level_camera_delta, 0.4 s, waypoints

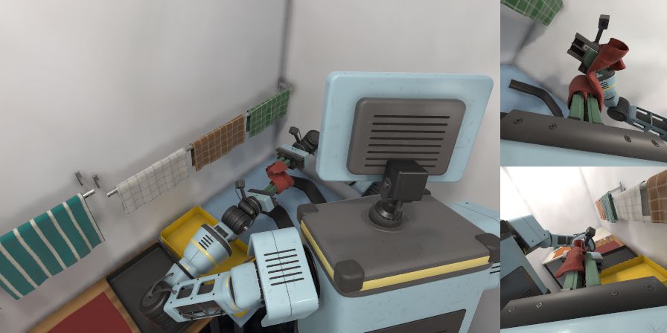R 98 741 746, -70 1 -71, -70 19 69, 8. L 114 793 729, 67 1 74, 65 -49 -58, 4. Base. Camera 1099, 2 70 72, 100 -2 0

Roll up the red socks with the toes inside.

R492510511484501484501 L500500499489500488501 B500500500
